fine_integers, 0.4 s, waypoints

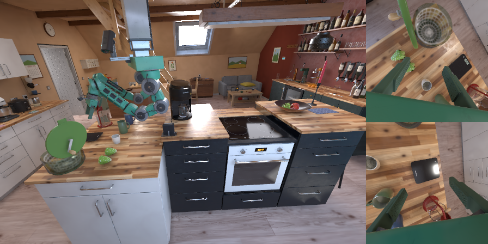R 461 -251 357, 42 0 -91, 86 -30 40, 104. L 462 80 356, 42 0 -91, 27 -95 12, 78. Base. Camera 212 1306 753, -35 -84 -42, -92 40 -4
46104,-25123,35728,22928,16780,5035,10400,46187,7973,35595,29748,4572,6567,7776,0,0,0

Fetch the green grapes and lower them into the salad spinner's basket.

46112,-25043,35716,22929,16780,5044,10400,46193,8054,35606,29754,4571,6571,7776,-1604,4964,1114
